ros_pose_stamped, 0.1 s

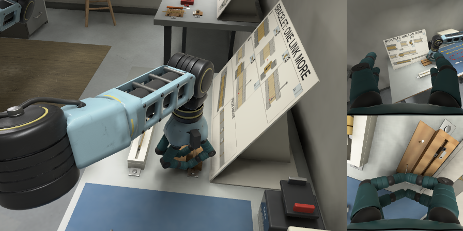R 555 -50 22, 0 0 -100, 97 25 0, 0, tips 19 -5 109, 19 6 109, -19 6 109, -19 -6 109. L 386 309 393, 84 -46 -30, -51 -85 -15, 112, tips 19 66 131, 19 -66 131, -19 -66 131, -19 66 131. Base. Camera 461 -543 527, 11 79 -60, 99 -11 3
right_pose: {position: {x: 0.5550, y: -0.0504, z: 0.0217}, orientation: {x: 0.614, y: 0.789, z: 0.001, w: 0.002}}
right_gripper: {position: 0.0000}
right_thumb: {thumb_x: 0.0186, thumb_y: -0.0051, thumb_z: 0.1087}
right_index: {index_x: 0.0186, index_y: 0.0058, index_z: 0.1086}
right_middle: {middle_x: -0.0186, middle_y: 0.0062, middle_z: 0.1091}
right_ring: {ring_x: -0.0186, ring_y: -0.0064, ring_z: 0.1089}
left_pose: {position: {x: 0.3865, y: 0.3093, z: 0.3928}, orientation: {x: 0.763, y: -0.257, z: 0.585, w: 0.102}}
left_gripper: {position: 0.1117}
left_thumb: {thumb_x: 0.0186, thumb_y: 0.0661, thumb_z: 0.1310}
left_index: {index_x: 0.0186, index_y: -0.0662, index_z: 0.1310}
left_middle: {middle_x: -0.0186, middle_y: -0.0662, middle_z: 0.1310}
left_ring: {ring_x: -0.0186, ring_y: 0.0662, ring_z: 0.1310}
base: {forward: 0.0000, left: 0.0000, turn_left: 0.000}

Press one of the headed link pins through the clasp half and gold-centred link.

right_pose: {position: {x: 0.5512, y: -0.0510, z: 0.0212}, orientation: {x: 0.645, y: 0.764, z: 0.000, w: 0.002}}
right_thumb: {thumb_x: 0.0186, thumb_y: -0.0041, thumb_z: 0.1087}
right_index: {index_x: 0.0186, index_y: 0.0028, index_z: 0.1066}
right_middle: {middle_x: -0.0186, middle_y: 0.0035, middle_z: 0.1071}
right_ring: {ring_x: -0.0186, ring_y: -0.0036, ring_z: 0.1073}
left_pose: {position: {x: 0.3865, y: 0.3093, z: 0.3928}, orientation: {x: 0.762, y: -0.258, z: 0.585, w: 0.101}}
